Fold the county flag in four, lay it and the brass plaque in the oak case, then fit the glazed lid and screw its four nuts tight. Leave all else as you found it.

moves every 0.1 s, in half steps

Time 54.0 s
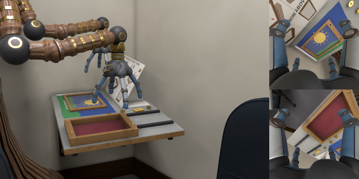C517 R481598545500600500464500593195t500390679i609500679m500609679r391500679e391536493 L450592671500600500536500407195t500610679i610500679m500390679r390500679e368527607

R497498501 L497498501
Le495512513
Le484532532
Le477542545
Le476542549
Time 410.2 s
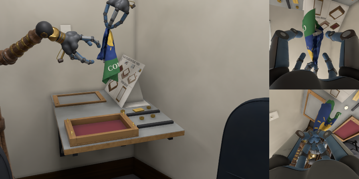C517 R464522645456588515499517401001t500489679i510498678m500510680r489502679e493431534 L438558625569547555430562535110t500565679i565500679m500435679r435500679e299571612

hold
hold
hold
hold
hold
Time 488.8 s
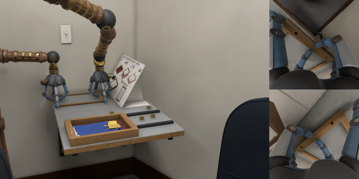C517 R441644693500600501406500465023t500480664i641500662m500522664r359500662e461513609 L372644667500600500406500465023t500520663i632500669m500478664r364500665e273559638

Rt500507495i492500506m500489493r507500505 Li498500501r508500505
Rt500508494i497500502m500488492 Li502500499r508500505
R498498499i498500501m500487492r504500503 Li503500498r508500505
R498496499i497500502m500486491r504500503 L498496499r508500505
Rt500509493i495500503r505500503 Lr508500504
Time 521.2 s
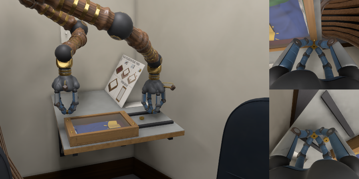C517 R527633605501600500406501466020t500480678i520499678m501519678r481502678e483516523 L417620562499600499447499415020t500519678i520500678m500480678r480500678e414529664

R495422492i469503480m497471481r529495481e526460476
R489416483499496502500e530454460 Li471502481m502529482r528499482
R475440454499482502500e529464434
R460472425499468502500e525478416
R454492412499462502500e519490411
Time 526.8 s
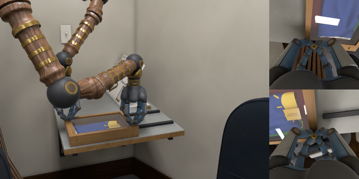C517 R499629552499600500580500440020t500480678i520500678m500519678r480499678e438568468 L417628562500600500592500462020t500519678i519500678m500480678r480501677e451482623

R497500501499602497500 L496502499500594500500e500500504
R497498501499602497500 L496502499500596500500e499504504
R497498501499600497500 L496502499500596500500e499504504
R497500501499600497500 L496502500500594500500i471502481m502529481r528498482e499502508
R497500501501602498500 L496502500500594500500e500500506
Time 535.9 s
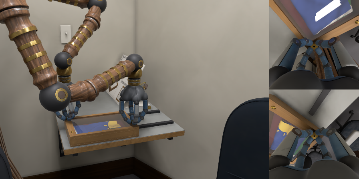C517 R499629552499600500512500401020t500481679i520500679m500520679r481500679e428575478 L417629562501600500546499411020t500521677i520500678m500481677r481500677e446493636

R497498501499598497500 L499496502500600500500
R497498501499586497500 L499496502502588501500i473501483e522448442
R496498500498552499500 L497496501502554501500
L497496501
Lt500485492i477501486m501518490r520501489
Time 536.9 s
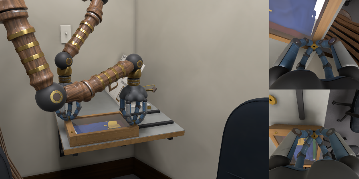C517 R499629552500600500462500408020t500481679i520500679m500520679r481501679e423577483 L417629562500600500496500400021t500521677i520501678m500481677r480500677e451482623

hold
Lt500487493i480501488m501514492r517502490
Lt500485492i477501486m501517490r520502488
Lt500484490i475501484m501520488r522502486
Rt500510495i484500492m500484492r515500492 Lt500492496i487500493m500510495r512501494
R497498501500498500500t500499500i499500500m500499500r501500500 Lt500501500i500500501m500500501r500500501
R497498501500496500500i501500500m500501500r499500500 L498494499498498499500i501500500m500499500r499500500
Rt500498500i501500500m500501500r499500500 L498494499498496499500t500502500i502500500m500498500r498500500
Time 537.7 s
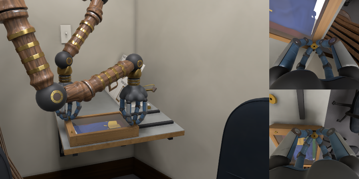C517 R499628552500600500464500407024t500479679i522500680m500523680r479500679e423577483 L417628562500600499497499400024t500522677i522501679m500479678r478500679e451482623

R497500501500474500500t500498499i501500499m500501499r498500499 L497498501500472500500t500502500i502500499m500498499r498500499e491520531
R497500501500434500500t500498499i502500499m500502499r498500499e526490478 L497500501500432500500
R499498502500404500500t500494500i506499499m500506499r494500500 L497500503500402500500t500500499
R497498501500394500500e539480464 L497500503500392500500
R497498501500392500500i503500500 L497500501501390498500t500499500i501500500
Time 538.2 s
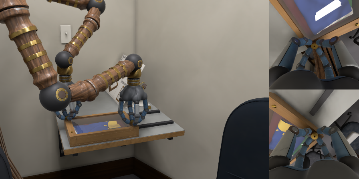C517 R499629553501600499536499407035t500473679i528500679m500528679r474500679e428575477 L417628562500600500567500426027t500524677i524501678m500477677r476500678e444495640

R499496497500390500500m500501500e550470457 L498500499501388498500t500501501i502500500m500498500r498500500
R499496497501390503500m500499500 L498500499501388498500
R499498497501392503500e561460457 L498500499501388498500
R498498499501392503500 L496500500501390498500t500502501i501500501m500498501r498500501
R500496500500392500500e564450460 L496500500501390498500t500502501i502499501m500498501
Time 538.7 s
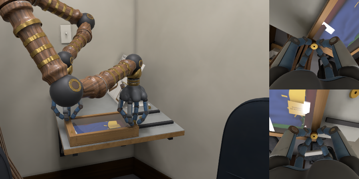C517 R499629552501600500599499485036t500473679i528500679m500528679r473500679e442566465 L417628562500600500597500523030t500525678i526501678m500475678r474500678e426519657

R499496502500390500500 L497500501501388498500t500502501m500498501r498500501
R497498501501390503500 L498500499501388498500t500502501m500498501
R497498501501392503500e563442475 L496500499501390498500
R500496500501392503500 L496500500501390498500
R500496500499390502500 L498500499501388498500e399586496
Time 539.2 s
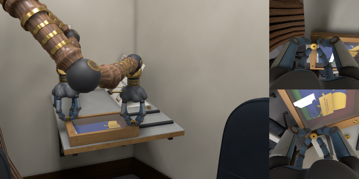C517 R499629552500600500563500578035t500473679i528500679m500528679r473500679e458550456 L417628562499600500527500596034t500527679i527500679m500473679r473500679e402543663

R499496502500390500500 L498500499501388498500
R497496501502392501500 L498500499501390498500
R498498499501396503500e550440498 L496500500501394498500
R500498500499396502500 L496500500502394501500
R500496500500396500500 L498500499502394501500
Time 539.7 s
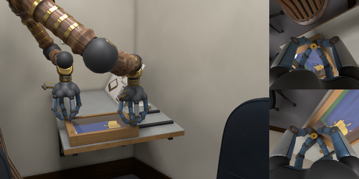C517 R499629552500600500466500594035t500473679i528500679m500528679r473500679e472534455 L417628562499600500430499571035t500527679i527500679m500473679r473500679e374563657

R497496501502396501500 L498500499503394499500e415554449
R497498501499396502500 L496500499501396498500
R498498499499396502500e538444519 L496500499501396498500
R498498499500396500500 L497500501503394499500
R500498500500398500500 L497500501502394501500
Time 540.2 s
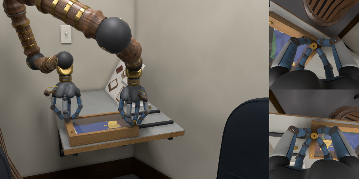C517 R499629552500600500405500533035t500473679i528500679m500528679r473500679e482519457 L417628562499600499401499488035t500527679i527500679m500473679r473500679e354575643

R497498501500398500500 L498500499500396500500e453524450
R497496501500404500500 L497498501501404498500
R498496499500440500500 L498498499503438499500
R498498499500478500500 L498500499502478501500
hold
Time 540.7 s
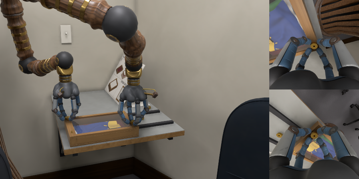C517 R499629552500600500406500467035t500473679i528500679m500528679r473500679e487511461 L417628562499600500430499428035t500527679i527500679m500473679r473500679e345579635

L497498501
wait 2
L497500501
L497502501
hold
L497500501
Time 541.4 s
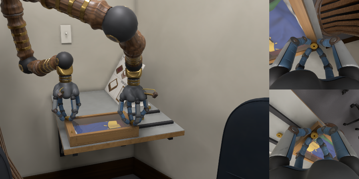C517 R499629552500600500406500467035t500473679i528500679m500528679r473500679e487511461 L417629562499600500430499429035t500527679i527500679m500473679r473500679e346579635

hold
hold
R497498501500502500500t500505500i495500500m500495500r506500500 Lt500495500i495500500m500505500r505500500
R498496499t500511500i489500500m500489500r511500500 L497498501498502499500t500489500i489500500m500510500r511500500e505496508
R498496499500504500500t500503499i496500498m500496498r505500498 Lt500497498i496500498m500504498r504500498e507496509
Rt500509495i486500493m500486493r514500493 L496500500500504500500t500491495i487500493m500513493r513500493
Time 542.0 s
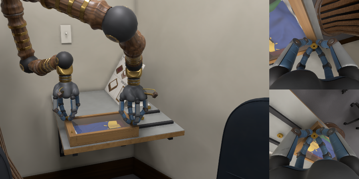C517 R499629552500600500405500469024t500478679i522500679m500522679r479500679e487511460 L417629562500600499429499430024t500523679i523500679m500478678r479500679e346578636

R497500501500502500500t500514491i479500487m500480487r520500487 Lt500485490i477501486m500521487r520500487
R497498501500510500500t500514493m500481490r519500490 L498498499500510500500t500484492i475501486m500522488r521500488
R497496501500544500500e493514497 L498496499500546500500t500486493i478501488m500519490r517501491
R497496501500580500500r518499490 L497496501500582500500t500488494i481501489m502516491r515501492
R497496501500598500500t500513493i479500488m500480489r519499489 L497498501500600500500t500487493i480502489m503517490r517500491
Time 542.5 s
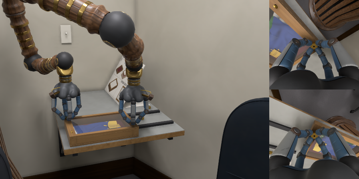C517 R499629552499600500401499511020t500480678i521500678m500520678r481501678e484515459 L417629562499600500406499467021t500521678i521498678m498480677r481500677e351576640

R497498501500604500500t500516491i475500485m499476486r523499486 L497498501498606499500t500484491i476503485m503521487r521499487e556474549
R497498501500604500500t500517489i473500483m499475484r525499484 L496498500498606499500t500482489i473503483m503524485r523499485
R497496501498604499500e471548491 L496498500498606499500
R497496501498604499500i473501484 L497496501500606500500t500483490m504524485r523500486
R497496501501604498500 L497496501500606500500
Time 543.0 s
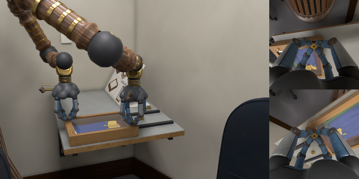C517 R499629552499600500455499589020t500480677i521500678m501520677r481501677e476529455 L417629562500600501422499563020t500520678i521499678m499480677r481500677e370566654

R498496499501604498500e460554498 L498496499499606502500e587442541
R498496499498606499500 L498496499499608502500
R497496501498608499500 L497496501498610499500
R497496501500610500500e453558510 L497496501498612499500
R497496501501610498500t500517490i473501483m499475485r524498485 L497496501499612502500
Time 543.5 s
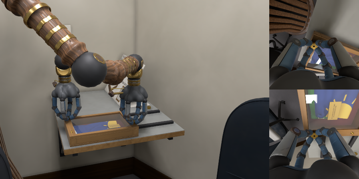C517 R499629552499600500544500590020t500480677i521500678m500520677r481501677e463545455 L417629562500600501505499600020t500520678i521499678m499480677r481500677e396548663

R498496499499608497500 L497496501499610502500i473504483m505524485r522499487
R497496501498608499500e450554524 L496496500500610500500
R497496501500608500500 L496496500500612500500
R497496501501608498500e447552533 L497496501499612502500
R497496501499610497500 L497496501499610502500
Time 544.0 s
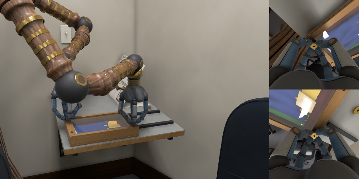C517 R499629552500600501600500497020t500480678i521499678m500519677r481500678e447561461 L417629562501600501594499535020t500520678i521500678m500481677r481499677e422524659

R497496501498610499500e448544542 L497496501499610502500
R497496501498608499500 L497496503500610500500
R497496501499608497500e453536544 L497496501500610500500
R496496500499608497500 L497496501499612502500
R497496501499608497500e460526545 L497496501499612502500t500482489i472503482r521501487
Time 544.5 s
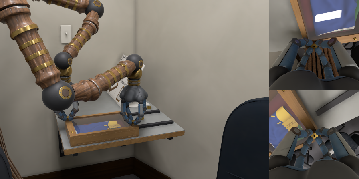C517 R499629552500600500548500412020t500480677i521500678m500520677r481500678e432572473 L417629562501600500576499435020t500520678i522500678m500481677r482499677e441500644

R497496501498608499500 L497496501500610500500
R497496501498602499500e473514537 L498496499500604500500
R497496501499596497500 L498496499499598502500e531432424
R496496500499578497500 L498496499500578500500e518456453
R496496500501540498500 L497496501500540500500
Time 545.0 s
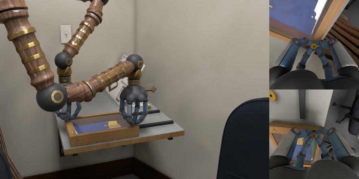C517 R499629552500600500466500406020t500480677i521500678m500519677r481500678e424577482 L417629562500600499500499400020t500520678i522500678m500481677r482500677e450483624

hold
Lt500483490i473503483m505522487r519500489
L497496501500500500500t500487493i479503488m505515492r512500494
hold
hold
Lm504516491r513501493
hold
L497496501
R497494501
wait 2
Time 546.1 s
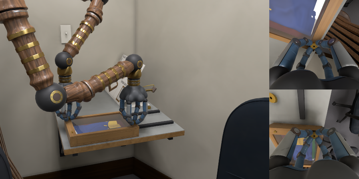C517 R499629552500600500465500406020t500480677i521500678m500520677r481500678e423577483 L417629562500600499499499400021t500521678i522500678m501480677r481500677e451482623

Rt500511494i483501491m500485492r515498492 Lt500492496i487502493m502510495r508500496
R497494501500498500500t500502499i497500499m500497499r503500499 L497496501500498500500t500499499i498500499m500502499r501500499
Rt500499500i501500500m500501500r499500500 L497496501500496500500t500501500i501500500m500499500r499500500
R497496501498490499500t500499500i501500500m500501500r499500500 L497496501501490498500t500501500i501500500m500498500r499500500
R497498501500454500500t500498499i501500499m500501499r498500499e523492485 L497498501501454498500t500501500i501500500m501498500r498500500
R497498501500418500500t500498499i502500499m500502499r498500499 L497498501500416500500t500502499i502500499m501498499r498500499
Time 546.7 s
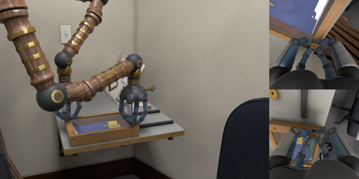C517 R499629552500600500481500402025t500478678i523500679m500522678r479500678e424576481 L417629562500600500515500401026t500523679i524500679m500478678r479500678e449485628

R497498501500398500500t500497499i502499499m500502499r497500499e538482467 L499500502500396500500t500503499i502500499m500498499r497500499
R497498501500392500500t500498500 L499500502500390500500m500498500r498500500
R498498499500392500500t500499500i501500500r499500500e550472459 L497500501498390499500m500498501r497500501
R498498499499394502500 L496500499501390498500t500500501i501500501
R498498499499394502500e561462457 L496500499501390498500t500501501m500498501
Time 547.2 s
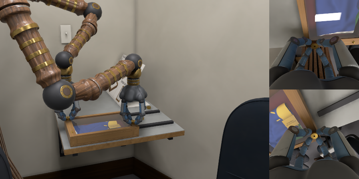C517 R499629552501600499572499431030t500475677i525500678m500524677r476500677e435571471 L417628562500600500592500462031t500526678i526500678m501475678r475500678e436506650

R498498499501392503500t500499501i501500501m500501501r498500501 L498500499501390498500i501500501r498500501
R498496499501392503500m500502501e562454459 L498500499501392498500
R498496499501392503500t500498501i502500501r497500501 L498500499501392498500m499498500
R500498500502392501500e563444468 L497500501501390498500
R499498502502394501500 L497500501501390498500
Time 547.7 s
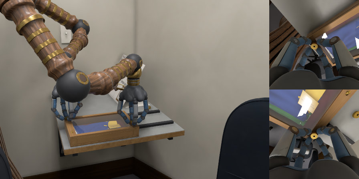C517 R499629552501600500596499527033t500473678i527500679m500526678r474500678e450558460 L417629562500600500579500561034t500527679i527500679m500473678r474500679e415530662

R498496499499394502500m500501500 L496500499501390498500e404590511
R498496499499392502500 L496500499500390500500
R500496500501392503500e558438488 L497500501500390500500
R497498501501392503500 L497500501503392499500
R498498499500392500500 L498500499503392499500
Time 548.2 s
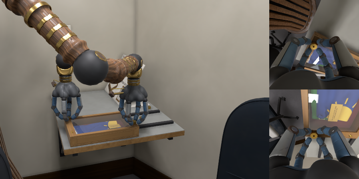C517 R499629552500600500537500593034t500473678i527500679m500527678r473500679e466542455 L417629562499600500496500600035t500527679i527500679m500473678r474500679e388553662

R498498499500394500500e551438502 L496500499501390498500
R499496502502396501500 L496500499501392498500
R499496502501396503500 L496500500503396499500
R498498499499396502500 L497500501502396501500
R498498499500398500500e537446514 L498500499502396501500e423546443
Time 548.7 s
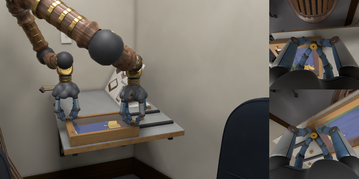C517 R499629553500600500441500581034t500473678i527500679m499527678r473500679e477526455 L417629562499600500412499548035t500527679i527500679m500473678r474500679e364569651

R499498502500398500500 L498500499503396499500
R497496501500398500500 L498498499503396499500
R497498501502398501500 L496498500501396498500
R498498499502398501500e527452519 L496500500501396498500e451520454
R498498499500424500500 L497500501502424501500
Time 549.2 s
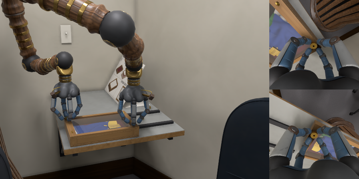C517 R499629552500600500401500486034t500473678i527500679m500527678r473500679e486512460 L417629562500600499417499444035t500527679i527500679m500473678r474500679e347577638

R498496499500466500500 L498498499500466500500
R497498501
hold
hold
hold
hold
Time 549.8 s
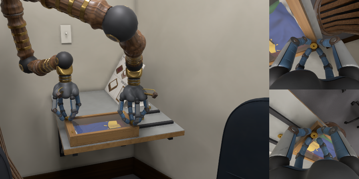C517 R499628552500600500404500472034t500473678i527500679m500527678r473500679e487510460 L417629562500600499427499432035t500527679i527500679m500473678r474500679e346578636

R498500499 L499502502
hold
hold
Ri499500500
R497498501500502500500t500505500i494500500m500495500r506500500 L496498499t500494500i494500500m500505500r506500500
R497500501t500511500i489500500m500489500r511500500 L496498499500502500500t500489500i489500500m500510500r511500500e511498504
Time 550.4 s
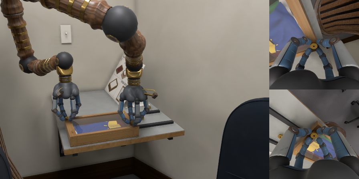C517 R499629552500600500404500472033t500474678i526500679m500526678r474500679e487511460 L417629562500600499427499432033t500526679i526500679m500473678r474500679e346578636

R498500499500504500500t500506500i495500500m500494500r506500500 L498498499500504500500m500511501e512498507
Rt500504498i491500496m501493497r508500496 L498498499500504500500t500497498i493500496m500505497r506500497
R497500501500502500500t500510492i482500488m501484489r517500489 L497500501t500491492i484501488m501514490r514501489
R497500501500510500500t500515490i476500484m500478485r523500485 L497502501500510500500t500485488i475501482m501522483r523500483
R497498501500544500500t500511493i481500488m500483490r517500489 L497498501500546500500t500490493i482501489m501515491r516500490
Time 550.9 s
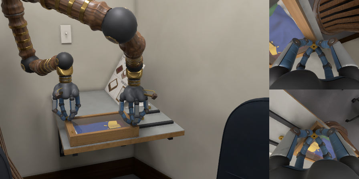C517 R499629552499600500403499477021t500480677i520500678m500520677r480500678e486512460 L417629562499600499423499436021t500520677i521500678m500480677r481500677e348578637

R497496501498580499500t500512493i480500488m500483490r518500489 L497496501500582500500t500490494
R498496499498598499500t500511494r517499490 L497496501500600500500t500489494i481501489m501515491r517500490e548478542
R498496499501600498500t500514492i476501486m499479488r522499487 L497496501500604500500t500486492i477501486m501520488r521500487
R497496501501602498500t500516491i473501484m499477486r524499485e473546488 L497496501498604499500t500484491i474501484m501522486r524500485
R497496501500602500500r524498485 L496496500498604499500
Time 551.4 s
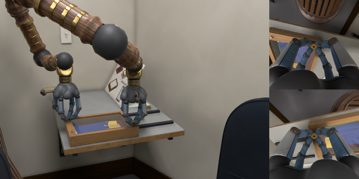C517 R499629552500600500426500567020t500480677i520499678m500520677r481501677e479524456 L417629562500600500404499530020t500520677i521500678m500480677r481500677e362571649

R497496501500604500500i473501483m499477485 L497496501500606500500
R497496501500606500500 L498496499500608500500e586446543
R497496501500608500500 L498496499499608502500
R497496501498608499500e460552504 L497496501499608502500
R498496499498606499500 L497494501498610499500
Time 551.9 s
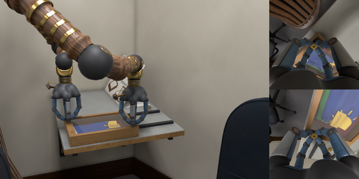C517 R499629552499600500518500598020t500480677i520500678m500520677r481500677e468539454 L417629562500600501477499597020t500520677i520500678m500480677r481500677e386555660

R498496499499606497500 L497494501498610499500
R497496501501608498500e452558514 L496496500499610502500
R497496501501608498500 L496496500499608502500
R497496501500606500500 L497494501499608502500
R497496501498606499500e448552530 L497494501499610502500
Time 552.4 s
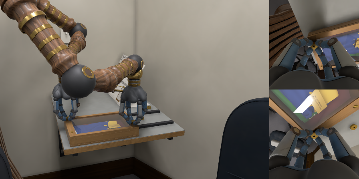C517 R499629552499600501593501536020t500480677i520499678m500519677r481500677e453555458 L417629562500600501573499569020t500520677i520500677m500480676r481500677e413533661

R497496501499608497500 L497496501497610501500
R497496501499608497500m499478486r524498485e448546536 L497494501498608499500
R497496501499606497500 L496494500500608500500
R497496501499606497500e451540544 L496496500500610500500
R497496501501608498500 L497496501499610502500
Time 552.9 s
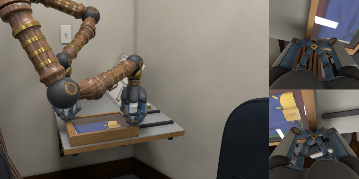C517 R499629552500600500579500439020t500480677i520499678m500519677r480500677e438568468 L417629562501600500596499471020t500520677i520500678m500480676r481500677e434509650

R497496501499608497500e456530543 L497494501499610502500
R497496501498606499500 L497494501500608500500
R497496501498606499500e467520541 L497496501500608500500
R496496500499602497500 L497494501502604501500
R497496501499596497500e478512530 L498494499502598501500e532432422
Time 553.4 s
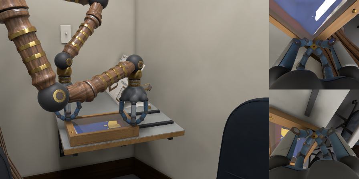C517 R499630552500600500491500400020t500480677i520500678m500519677r481500677e426576480 L417629562501600500526500403020t500520677i520500678m500480676r481500677e449488630

R498496499498572499500 L498496499499574502500e518454453
R497496501498534499500 L497494501499534502500
L497494503500508500500
Rt500514492i477500486m499481490r521498488 Lt500486492i477502486m501518490r520500488
Rt500511494i481500489m499486493r516498491 Lt500490494i482502490m501513493r515500491
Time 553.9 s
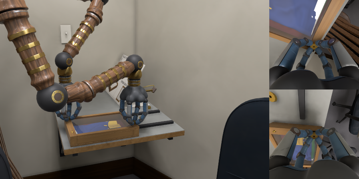C517 R499629552500600500467500405020t500480677i520500678m499520677r480500677e424577482 L417629562500600499501499400020t500520677i521500678m500480677r481500677e451482623

hold
Rt500506497i490500495m500493496r508499496 Lt500495497i491501495m500507496r508500496
R498496499500498500500t500501500i499500500m500499500r501500500 L498496499500498500500t500499500i499500500m500501500r501500500
R498496499500496500500t500499500i501500500m500501500r499500500 L498496499500496500500t500501500i501500500m500499500r499500500
Rt500499499i501500499m500501499 Lt500501500i501500500r499500500
R497498501500474500500t500498499i502500499m500501499r499500499 L497498501500474500500t500502499i501500499m500499499r498501499
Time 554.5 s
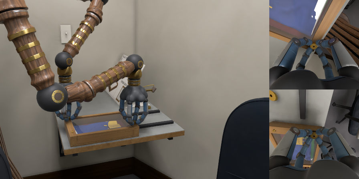C517 R499629552500600500472500404025t500478678i522500678m499522678r478500678e424577482 L417629562500600499506499400025t500522678i523500678m500477678r479499678e451482623

R497498501500430500500t500498499m500502499r498500499e523488479 L497498501500430500500i501500499m500499499
R497498501501402498500t500498500i502500500 L497500501500398500500t500502500
R497498501500394500500t500499500e540478462 L497500501501390498500i501500500r499500500
R497498501500390500500t500499501i503500501m500502501r498500501 L497500501501390498500
R499496497500388500500t500499501m501502501e556468455 L497500501501388498500t500502501i502500501m500499501r498500501
